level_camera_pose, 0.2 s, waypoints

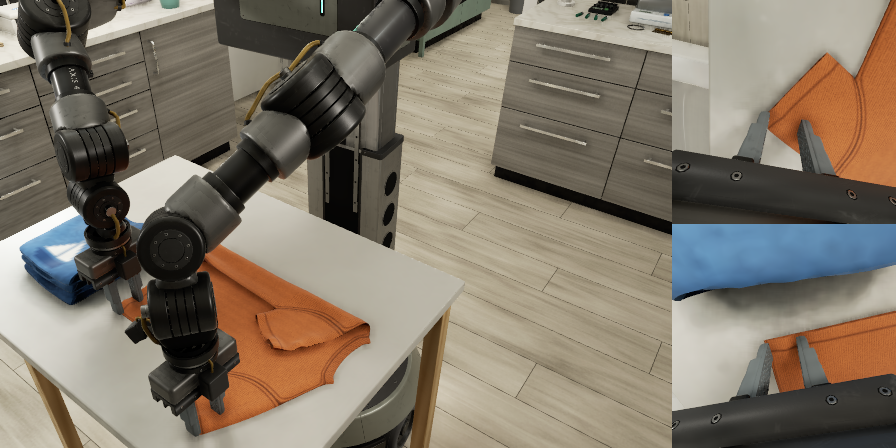R -358 688 742, 0 100 0, 61 0 80, 30. L -182 687 508, 0 100 0, 61 0 80, 34. Base. Camera 702, 0 58 82, 100 0 0
R410672436500600500561500580030 L455672377500600500561500580034 B500500500

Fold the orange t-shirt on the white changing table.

R410672435500600500561500580033 L455672377500600500561500580037
